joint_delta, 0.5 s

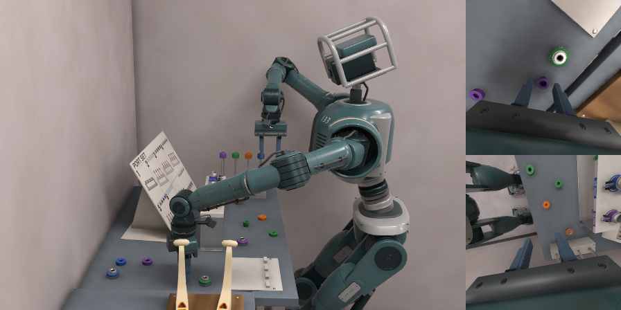R joints 122 28 -103 125 -64 78 -8, 305 -64 993, -1 0 -100, 99 14 -1, 45. L joints 98 61 -124 74 -77 65 -142, 493 461 797, 1 -1 -100, -47 88 -1, 39. Torso joints 336. Base. Camera 189 1678 1525, 14 -95 -29, -99 -15 2

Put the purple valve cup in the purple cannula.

L488497501495500489499500 B500500500
